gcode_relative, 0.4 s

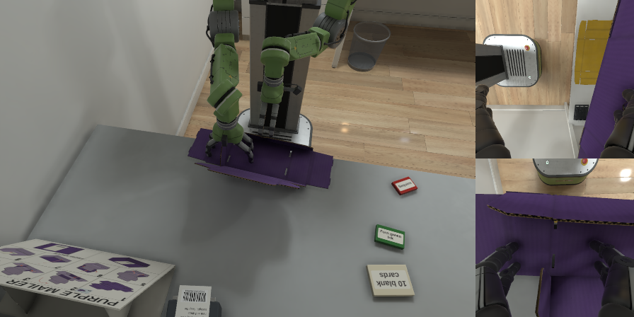R 540 -90 815, -1 0 -100, 0 100 0, 110, tips 19 -63 146, 18 62 146, -18 73 144, -18 -66 145. L 373 19 846, 0 0 -100, 100 -2 0, 126, tips 18 101 128, 18 -100 130, -18 -103 129, -18 100 130. Base. Camera 1117 86 1643, -55 -14 -82, -20 98 -3

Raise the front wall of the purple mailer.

T1 G91 G1 X0.0 Y0.0 Z0.0 A0.0 B0.0 C0.0 S93.2
T1 M100 (thumb) 0.0 2.1 0.6
T1 M100 (index) 0.0 -1.7 1.2
T1 M100 (middle) 0.0 -4.4 1.2
T1 M100 (ring) 0.0 4.3 0.7
T2 G91 G1 X31.9 Y21.5 Z2.3
T2 M100 (thumb) 0.0 -1.0 0.5
T2 M100 (index) 0.0 1.5 1.1
T2 M100 (ring) 0.0 -3.8 3.2
M100 (base) 0.1 0.0 0.0
